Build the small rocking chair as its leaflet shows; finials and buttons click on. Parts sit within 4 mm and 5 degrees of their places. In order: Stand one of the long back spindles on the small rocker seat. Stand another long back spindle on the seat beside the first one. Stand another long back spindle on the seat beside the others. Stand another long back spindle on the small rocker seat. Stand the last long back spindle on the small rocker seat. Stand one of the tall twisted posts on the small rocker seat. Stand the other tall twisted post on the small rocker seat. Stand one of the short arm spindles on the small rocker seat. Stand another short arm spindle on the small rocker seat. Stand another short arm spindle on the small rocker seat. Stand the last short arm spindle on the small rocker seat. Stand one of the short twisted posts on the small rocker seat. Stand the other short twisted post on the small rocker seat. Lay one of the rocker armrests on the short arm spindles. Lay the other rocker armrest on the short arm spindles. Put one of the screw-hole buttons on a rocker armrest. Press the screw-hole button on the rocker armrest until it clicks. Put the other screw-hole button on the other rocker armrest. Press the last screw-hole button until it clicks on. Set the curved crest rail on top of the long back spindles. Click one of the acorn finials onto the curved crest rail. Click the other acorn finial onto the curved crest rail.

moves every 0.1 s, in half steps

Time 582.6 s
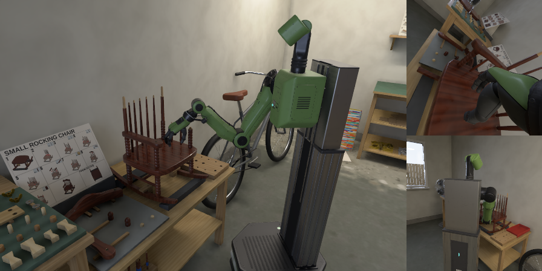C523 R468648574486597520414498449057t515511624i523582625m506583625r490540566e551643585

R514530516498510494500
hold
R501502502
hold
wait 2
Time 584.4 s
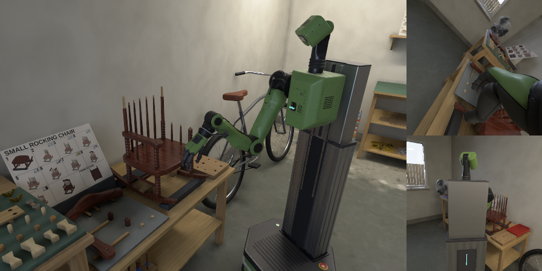C523 R491651526482597514437500423057t515511624i523582625m506583625r490540566e566645567

B473499574
R500500500 B473499573
B474499571
B476499567
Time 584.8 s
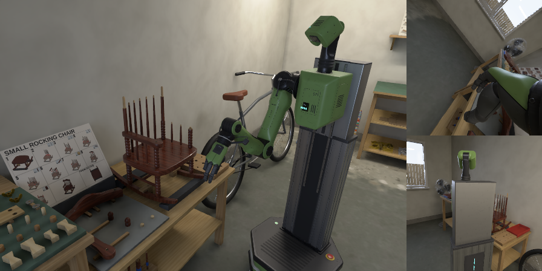C523 R513651501479597510456500410057t515511624i523582625m506583625r490540566e576645558

B478499561
R500500500500500500500 B481499553
B484499546
B488500537
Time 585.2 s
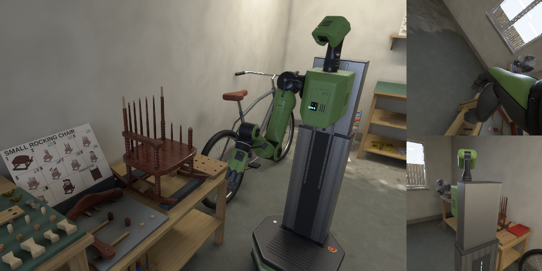C523 R534650486477597506472500404057t515511624i523582625m506583625r490540566e585645554

R500502500 B491500527
B495500517
R497500501 B500500507
B507500501
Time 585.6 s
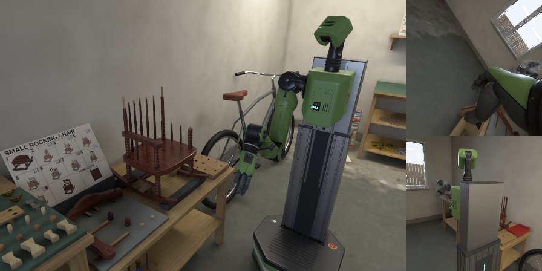C523 R541650482477597505478500402057t515511624i523582625m506583625r490540566e588645553

B516500498
B526500497
B535500496
B543500494
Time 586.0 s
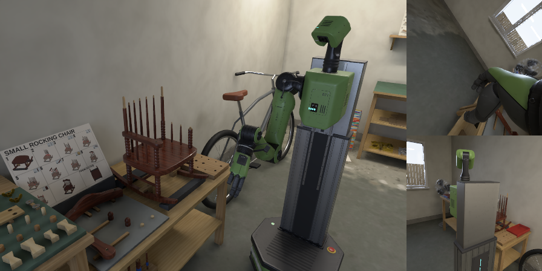C523 R533650476477597505476499403057t515511624i523582625m506583625r490540566e581645546

B550500490
B556500487
B561500485
B565499483
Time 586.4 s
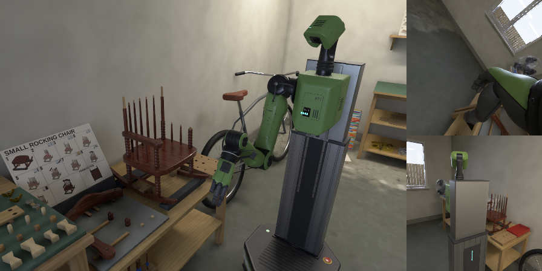C523 R516650461477597506473500404057t515511624i523582625m506583625r490540566e566645529

B568499481
B570499482
B570499483
B569499482
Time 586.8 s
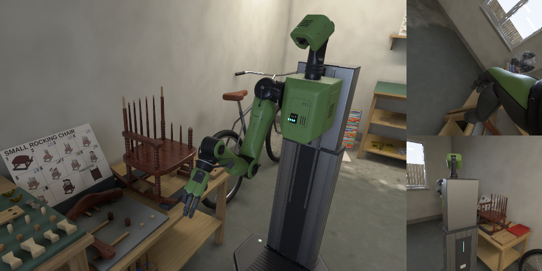C523 R495651447478597507468500405057t515511624i523582625m506583625r490540566e546645510

B567499482
B563499483
B558499485
B551500487
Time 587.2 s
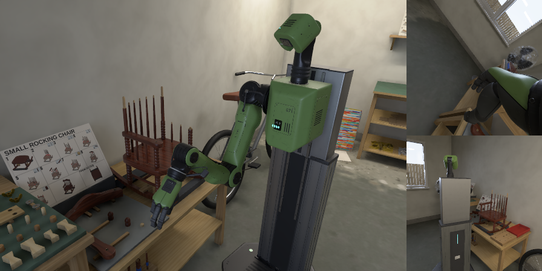C523 R469651431478597509463500407057t515511624i523582625m506583625r490540566e527645493

B544500489
B536500489
B528500491
B518500495
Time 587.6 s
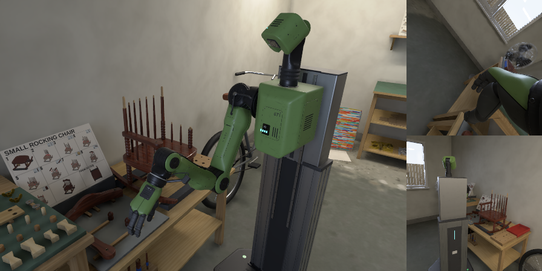C523 R456651423479597509460500408057t515511624i523582625m506583625r490540566e515645483

B509500497
hold
hold
hold
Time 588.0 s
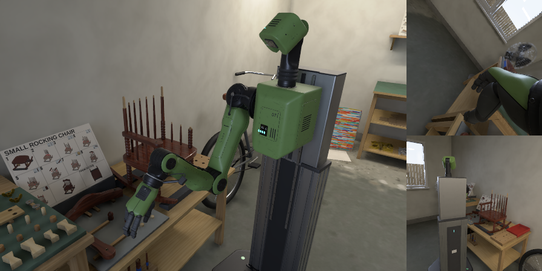C523 R454650422478597509460500408057t515511624i523582625m506583625r490540566e513645482

hold
hold
hold
R481512513503502505500
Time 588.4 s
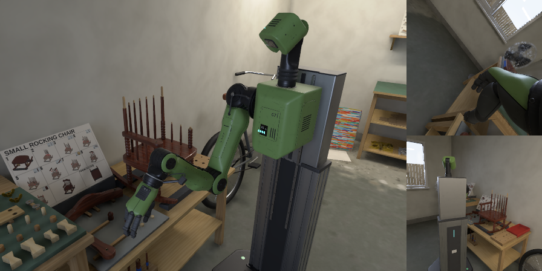C523 R454651422478597509460500408057t515511624i523582625m506583625r490540566e514645482

R458528526506506508500
R441542539507508511500
R430548544508508513500
R427552547508508515500
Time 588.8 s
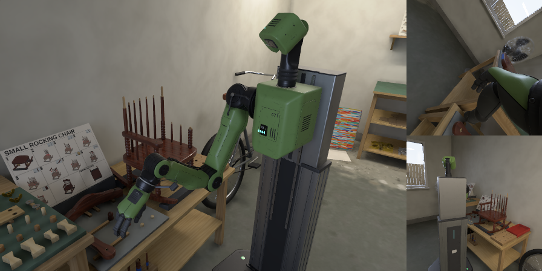C523 R442658429472595515455501411057t515511624i523582625m506583625r490540566e509646490

R427552549508508515500
R426552551508506515500
R426552551508506513500
R426556551506506513500
